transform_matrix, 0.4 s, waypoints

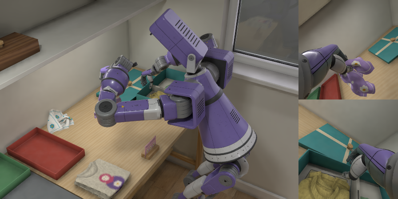R 536 -341 75, 2 0 -100, 98 -21 2, 38, tips 15 20 124, 20 74 125, 4 73 125, -12 76 122. L 538 56 302, 19 -5 -98, -95 25 -20, 0, tips 16 -39 125, 22 -52 126, 8 -49 126, -13 -47 122. Base. Camera -444 1368 1281, 41 -73 -55, -87 -49 0
right matrix: 0.206 0.978 0.016 0.536 0.978 -0.206 -0.003 -0.341 0.000 0.016 -1.000 0.075; gripper: 0.038; thumb: 0.015 0.020 0.124; index: 0.020 0.074 0.125; middle: 0.004 0.073 0.125; ring: -0.012 0.076 0.122
left matrix: -0.255 -0.947 0.194 0.538 -0.967 0.249 -0.054 0.056 0.002 -0.202 -0.979 0.302; gripper: 0.000; thumb: 0.016 -0.039 0.125; index: 0.022 -0.052 0.126; middle: 0.008 -0.049 0.126; ring: -0.013 -0.047 0.122
base: 0.000 0.000 0.000

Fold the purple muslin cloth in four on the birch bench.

right matrix: 0.206 0.978 0.016 0.536 0.979 -0.206 -0.003 -0.341 0.000 0.016 -1.000 0.082; gripper: 0.042; thumb: 0.015 0.017 0.124; index: 0.021 0.076 0.125; middle: 0.004 0.076 0.126; ring: -0.012 0.077 0.122
left matrix: -0.256 -0.948 0.191 0.539 -0.967 0.250 -0.054 0.056 0.003 -0.199 -0.980 0.302; thumb: 0.019 -0.073 0.107; index: 0.019 -0.029 0.115; middle: 0.005 -0.037 0.119
